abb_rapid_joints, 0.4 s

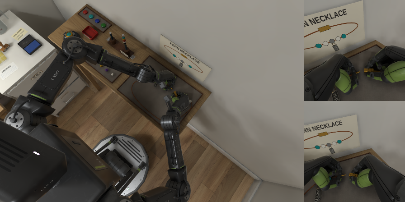R joints 32 27 -44 107 9 -64 99, 564 -71 919, 36 61 -70, 86 -51 0, 1, tips 14 35 124, 16 58 126, 7 44 66, -10 42 58, -22 40 54. L joints 91 20 -115 84 56 -33 93, 580 -24 906, -5 -41 -91, -100 10 1, 0, tips 18 -37 106, 19 -52 108, 6 -44 66, -10 -41 59, -22 -41 53. Torso joints 443. Base. Camera 243 -186 1795, 23 20 -95, 65 -76 -1
T_ROB_R: MoveAbsJ [31.9,27.5,-44.1,107.3,9.3,-63.8,99.0], vmax, fine, tool0;
T_ROB_R: g_MoveTo 1.0;
T_ROB_R: Set_thumb [14.4,34.9,124.5];
T_ROB_R: Set_index [15.7,57.8,126.4];
T_ROB_R: Set_middle [6.7,44.1,66.0];
T_ROB_R: Set_ring [-9.7,41.8,58.4];
T_ROB_R: Set_little [-21.8,40.4,53.6];
T_ROB_L: MoveAbsJ [91.1,19.7,-114.8,84.1,55.6,-32.6,92.5], vmax, fine, tool0;
T_ROB_L: g_MoveTo 0.0;
T_ROB_L: Set_thumb [17.6,-37.0,106.1];
T_ROB_L: Set_index [19.0,-52.2,107.8];
T_ROB_L: Set_middle [6.4,-43.9,66.0];
T_ROB_L: Set_ring [-10.3,-41.2,58.8];
T_ROB_L: Set_little [-21.5,-40.7,53.0];
Set_torso [442.8];
Set_base [0.0,0.0,0.0];

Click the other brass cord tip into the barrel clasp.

T_ROB_R: MoveAbsJ [34.8,31.9,-45.2,104.3,21.3,-54.9,89.6], vmax, fine, tool0;
T_ROB_R: g_MoveTo 0.0;
T_ROB_R: Set_thumb [16.4,53.0,118.5];
T_ROB_R: Set_index [18.7,37.6,119.4];
T_ROB_R: Set_middle [6.7,45.1,64.2];
T_ROB_R: Set_ring [-10.7,42.8,56.7];
T_ROB_R: Set_little [-20.8,41.4,52.6];
T_ROB_L: MoveAbsJ [91.1,19.7,-114.8,84.0,55.7,-32.6,92.5], vmax, fine, tool0;
T_ROB_L: Set_thumb [17.8,-39.4,104.7];
T_ROB_L: Set_index [19.2,-49.6,106.3];
T_ROB_L: Set_middle [6.3,-43.9,65.3];
T_ROB_L: Set_ring [-10.4,-41.3,58.0];
T_ROB_L: Set_little [-20.6,-39.9,52.7];
Set_base [-0.1,0.0,0.0];
